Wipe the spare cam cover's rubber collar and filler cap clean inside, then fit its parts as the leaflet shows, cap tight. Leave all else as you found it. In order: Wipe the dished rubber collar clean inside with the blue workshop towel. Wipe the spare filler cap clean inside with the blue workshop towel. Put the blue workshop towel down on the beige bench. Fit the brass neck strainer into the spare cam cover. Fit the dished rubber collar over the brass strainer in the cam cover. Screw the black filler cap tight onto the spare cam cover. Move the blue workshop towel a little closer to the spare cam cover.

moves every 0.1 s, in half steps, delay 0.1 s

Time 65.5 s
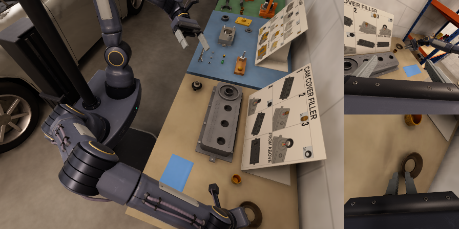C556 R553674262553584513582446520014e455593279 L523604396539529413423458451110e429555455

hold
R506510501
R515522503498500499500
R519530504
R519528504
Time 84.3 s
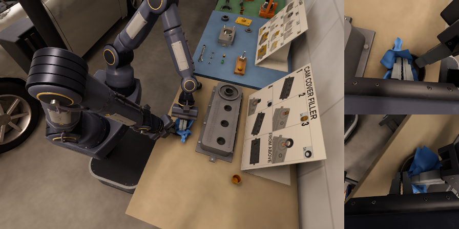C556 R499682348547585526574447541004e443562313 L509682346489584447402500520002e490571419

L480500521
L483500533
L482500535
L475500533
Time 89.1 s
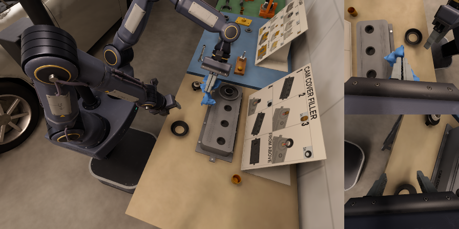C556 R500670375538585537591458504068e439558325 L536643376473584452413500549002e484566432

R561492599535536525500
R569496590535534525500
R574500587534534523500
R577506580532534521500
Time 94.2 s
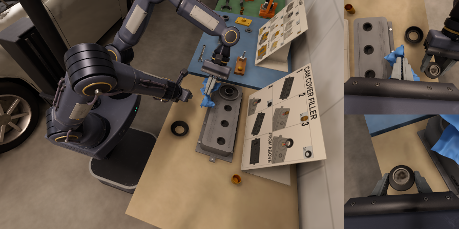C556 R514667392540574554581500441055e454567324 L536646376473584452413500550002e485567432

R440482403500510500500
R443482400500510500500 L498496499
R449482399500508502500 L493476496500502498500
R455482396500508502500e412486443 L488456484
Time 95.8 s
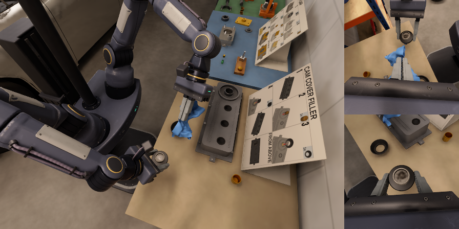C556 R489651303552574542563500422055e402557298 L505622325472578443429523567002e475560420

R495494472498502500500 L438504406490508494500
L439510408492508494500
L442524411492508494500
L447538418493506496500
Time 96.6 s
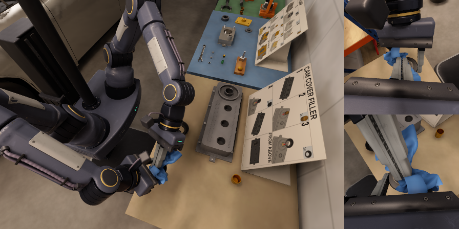C556 R488651297552575541562499421055e402557298 L486638294472575440437533570002e476567399

L499522504
hold
hold
hold
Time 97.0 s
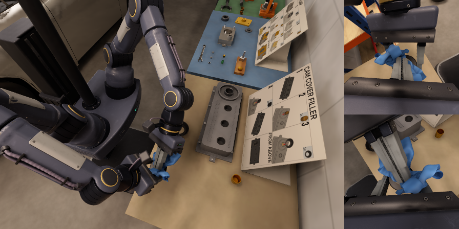C556 R488651297552575541562499422055e402557298 L486642294472575440437533570002e478568398

hold
hold
R501498506 L499498506
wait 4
L499502502
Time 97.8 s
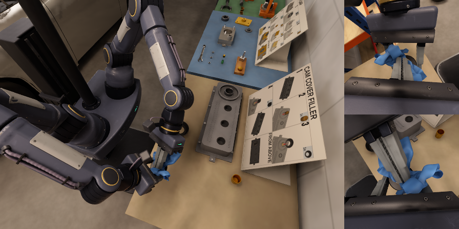C556 R489651298552575541562499422055e402557298 L487642294472575440437533570002e478568398

L499510502
L500512502
L505504497
L511500495
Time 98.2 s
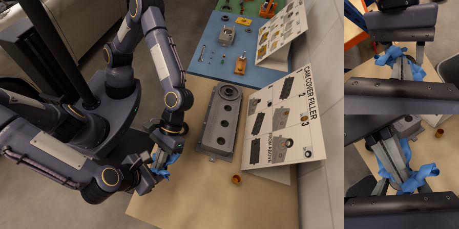C556 R489651297552575541562500421055e402557298 L487643294471574440437533570002e478569398

R497494505 L509500504
L504502516
L494502518
L486502512
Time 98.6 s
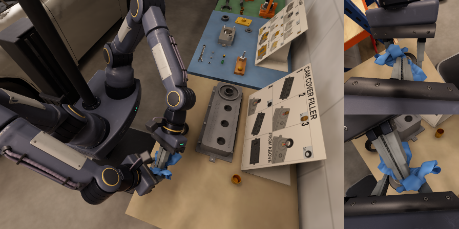C556 R489651298552575541562500421055e402557298 L488643295472574440437533570002e479569398

L480500503
L478502495
L487502489
L497502486
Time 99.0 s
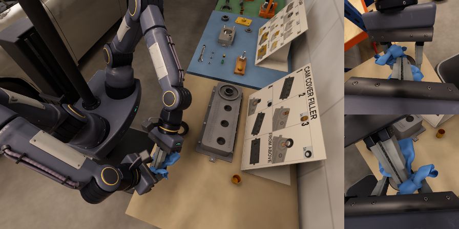C556 R488651298552575541562500422055e402557298 L485643295472574439437534570002e478568399

L508500490
R499496506 L514500497
L518502506
L518502514
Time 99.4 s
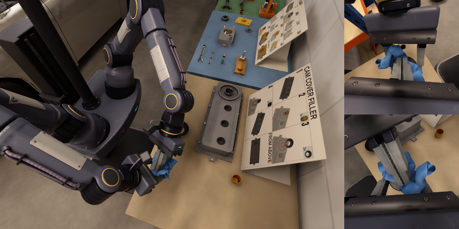C556 R489651297552575541562499421055e402557298 L487643293471574440437532571002e479569396

L506500517
L496500517
L486500512
L481502505
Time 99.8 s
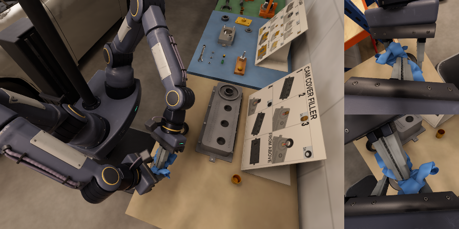C556 R488651298552575541562500422055e402557298 L487643296472574439437534570002e479568399

L480502494
L487502489
L497502488
L506502490
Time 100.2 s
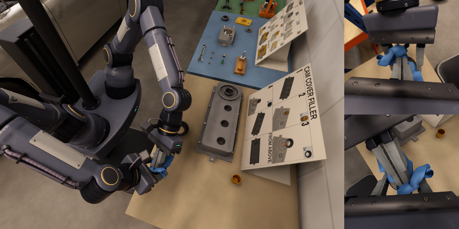C556 R488651298552575541562499422055e402557298 L485643294472575439437533570002e478568398

L514502497
L518500506
L516500515
L511500520
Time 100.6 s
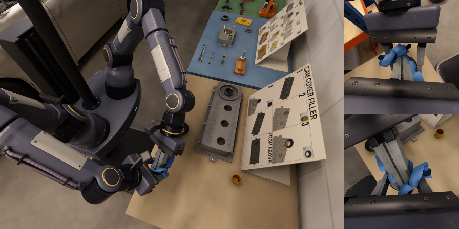C556 R489651298552575541562499421055e402557298 L487643294470574440437532571002e479569397

L496500517
L486500512
L480502503
L480502494
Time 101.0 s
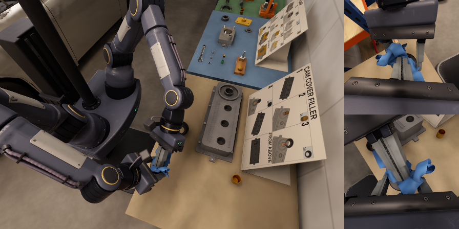C556 R488651298552575541562500422055e402557298 L487643296472574439437534570002e478568399

L489502488
L499502488
L508502492
L514500499
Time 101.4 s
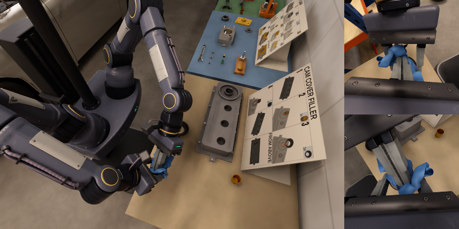C556 R488651297552575540562499421055e402557298 L486643293471575440437533571002e478569397

L518500506
L516502515
L507502519
L494500518
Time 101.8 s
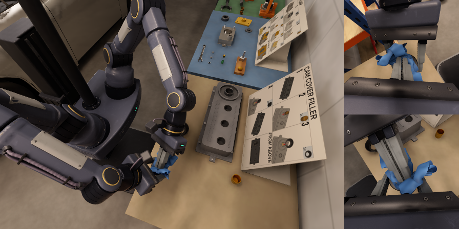C556 R489651298552575541562500421055e402557298 L488644295471574440437533571002e479569397

L486500512
L480500503
L482502492
L487502489
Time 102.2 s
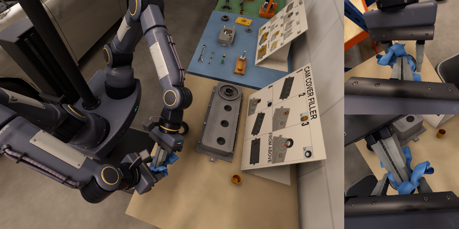C556 R488651298552575541563500422055e402557298 L486643295473574439437534570002e478568399

L499502488
L508502490
L514502499
L518500506
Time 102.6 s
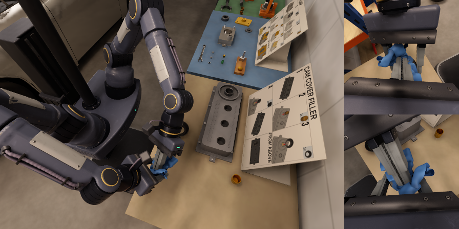C556 R489651297553575540561499421055e402557298 L486644293471575440437532571002e478569396

L516500515
L507500519
L492500518
L486502512
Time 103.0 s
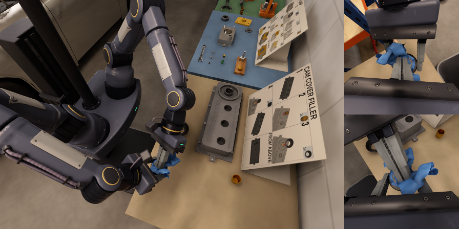C556 R489651298552575541562500422055e402557298 L488643295472574439437533570002e479569398

L482502500
L482500492
L488502486
L499502488
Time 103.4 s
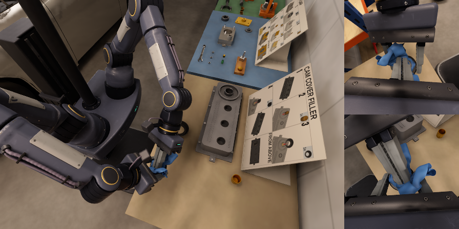C556 R488651298552575541562500422055e402557298 L485643294472574439437534570002e478568398

L508502492
L514502499
L516500508
L514500517
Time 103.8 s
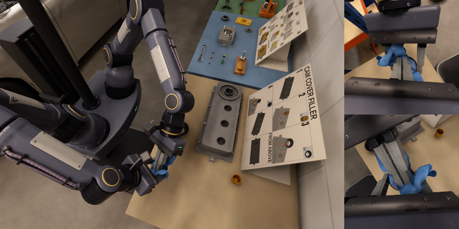C556 R489651297552575540562499421055e402557298 L487643293470574440437532571002e479569396

L505500519
L496500517
L488502511
L480502503
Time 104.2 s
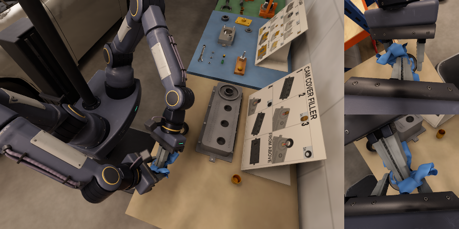C556 R488651298552575541562500422055e402557298 L487643296472574439437534570002e479568399

L482502492
L488502486
L501502487
L508502492
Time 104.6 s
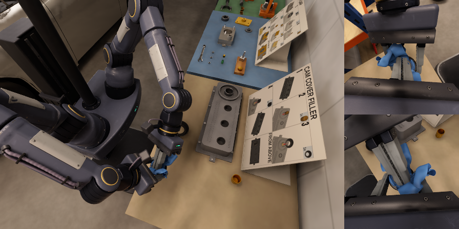C556 R488651297552575540562499422055e402557298 L486644294472575440437533570002e478568397

L515500501
L518500508
L514500515
L507502519
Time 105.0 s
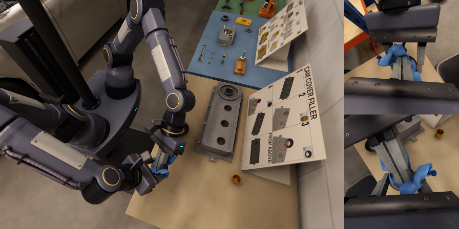C556 R489651298552575541562499421055e402557298 L487643294470574440437532571002e479569397

L494500518
L486500512
L482502500
L482502492
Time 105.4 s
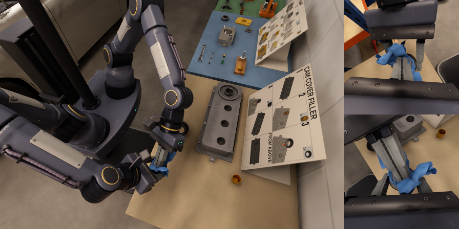C556 R488651299552575541563500422055e402557298 L486643296472574439437534570002e478568399

L491502488
L500502490
L504502501
L506500509
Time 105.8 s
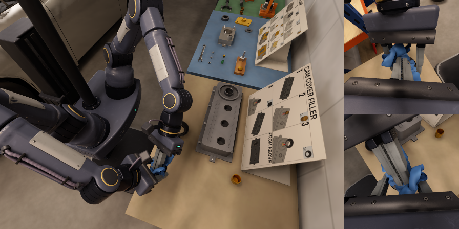C556 R488651297552575540562499421055e402557298 L486644293471575440437533571002e478568397

hold
L503502505
hold
hold
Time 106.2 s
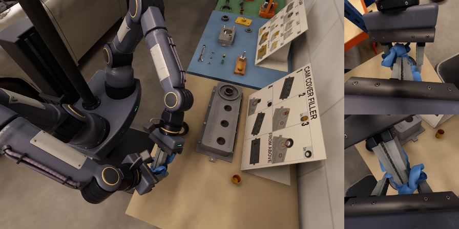C556 R489651298552575541562499422055e402557298 L486644294471574440437533570002e478569398

L500476502
L500448502
L498416500
L502394501
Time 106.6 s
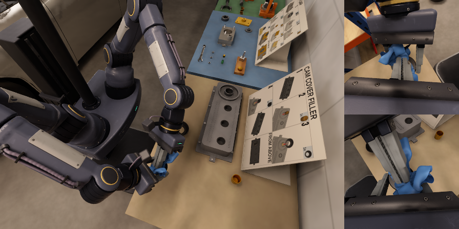C556 R489649298553574541562499422055e401557299 L486639295471575441437532571002e477567398

L507406504500494502500
L517448502504486507500
L525512500507478513500
L531570499510470514500
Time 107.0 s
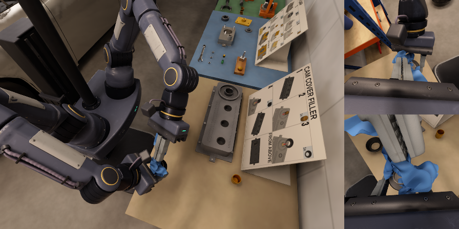C556 R488650298552575541562499422055e402557298 L489623294473575439431530566002e473564400

L531604501510464516500
L527610502510460518500
L523610503513460520500
L521608503513462520500
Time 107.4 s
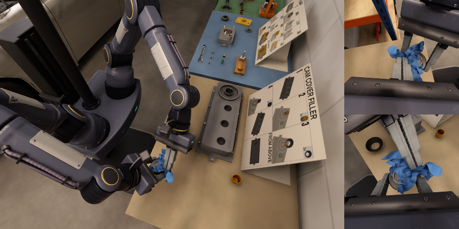C556 R488650298552575541562499422055e402557298 L495644294480577439413515548002e476568396

L517606504512466516500
L512616505511472512500
L508596500506482507500
L505584503503492503500
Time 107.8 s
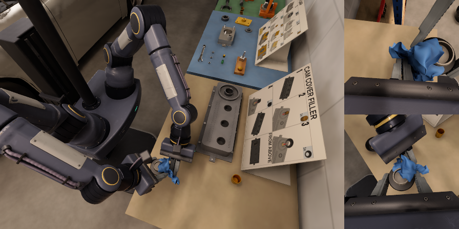C556 R488651298552575540562500421055e402557298 L499666294484579441404501527002e479575388

L501572504
L499556504
L499528502
hold
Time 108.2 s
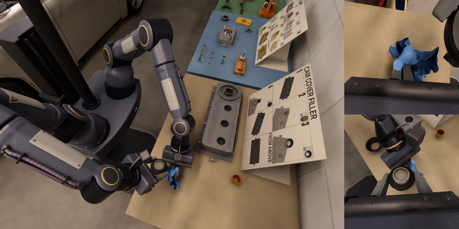C556 R489650298552575541562499422055e402557298 L500680294485580441403500526002e485582384

hold
hold
hold
L498498500
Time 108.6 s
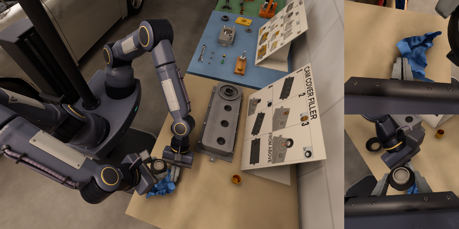C556 R488650298552575541562499422055e402557298 L500680294485579441403501526002e485583384

hold
hold
L500498502500498500500
hold
hold
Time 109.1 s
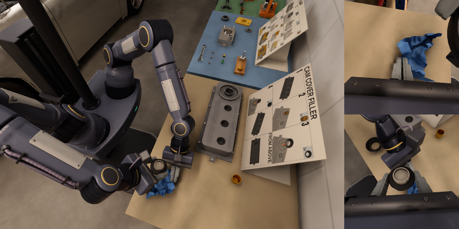C556 R488650298552575541562499422055e402557298 L500680294485579441403500525002e485583384

L499498502500500500540
L499498502500500500540
L499498502500500500540
L499498502500500500540
L499498502500500500540
L499498502500500500530
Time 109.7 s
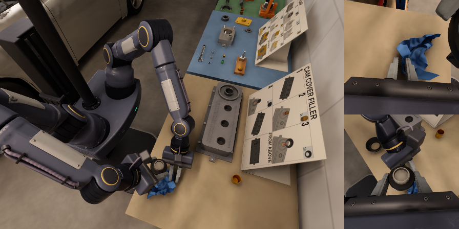C556 R488650298552575541562499422055e402557298 L500680294485580441403500525022e485583383

hold
hold
hold
hold
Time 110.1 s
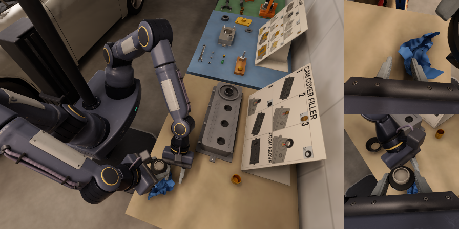C556 R488650298552575541562499422055e402557298 L500680294485580441403500525044e485583383

L499494502
L499476506
L507456511500498500500
L532444515498488500500
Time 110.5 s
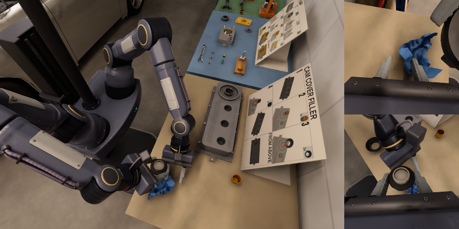C556 R488650298552575541562499422055e402557298 L500677294485580441403500525045e484581384

L563444516498474499504
L592458515498462499500
L606474514498456500506
L614488514498452500500
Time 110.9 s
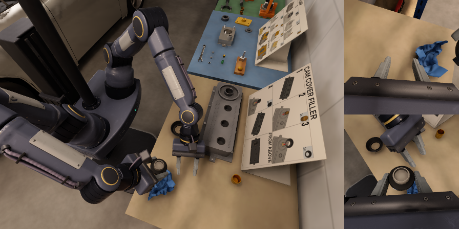C556 R488650298552575541562499422055e402557298 L515667297498579439400501504051e481576388

L614494514498450499500
L612496512496450499500
L612498512496450499504
L611504510498454499500
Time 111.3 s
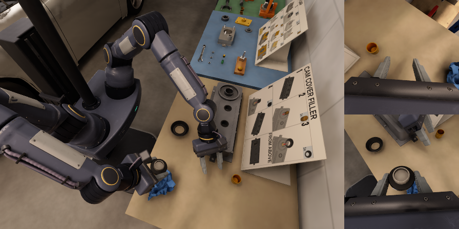C556 R488650298552575541562499421055e402557298 L539666300519578440405500469055e481579384

L600508507498460499500
L571516497498472499500
L538522489500486498500
L515516492
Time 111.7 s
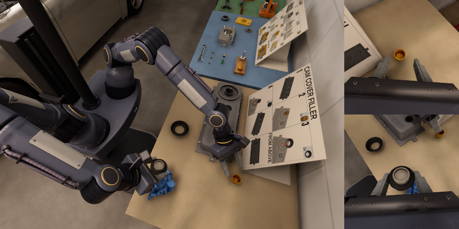C556 R489650298552575541562499421055e402557298 L557669299534577446415499447055e482587376

L504504499
hold
hold
L503510495
L509520486
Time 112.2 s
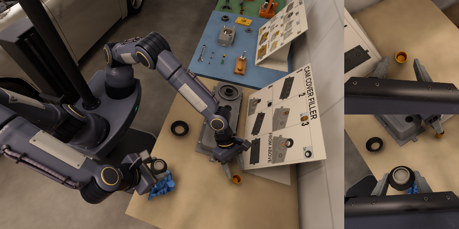C556 R488650298552575541562499422055e402557298 L558671299535577446416500446055e483590374

L512528483
L512528483498500499500
L509524486
L505516488
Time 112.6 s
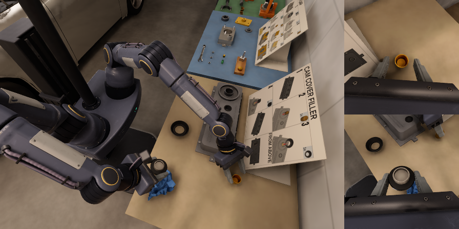C556 R488650298552575541562499421055e402557298 L561676295535577446416500446055e485597371

L503506495
hold
hold
L499496502500500500460
L499498502500500500460
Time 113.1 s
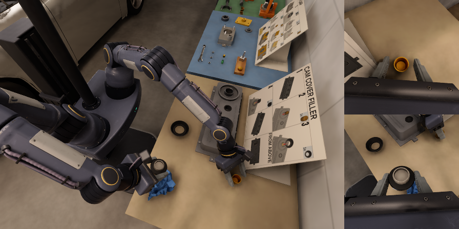C556 R488650298552575541562499422055e402557298 L562678293535576446416500446055e486600370

L499498502500500500460
hold
L499498502500500500460
L499498502500500500490
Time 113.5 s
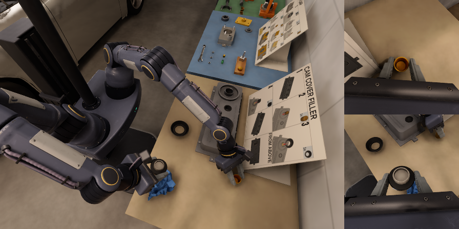C556 R488650298552575541562499422055e402557298 L562678293535576446416500446033e486600370

L499498502500500500490
L499498502500500500490
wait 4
L499476504
L503454512498498500500
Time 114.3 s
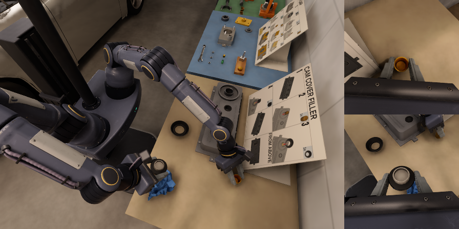C556 R488650298552575541562499422055e402557298 L562678293535577446416500446032e486600370

L512446542498492500500
L522454577500488500500
L528464600500484500500
L529472606500482500500
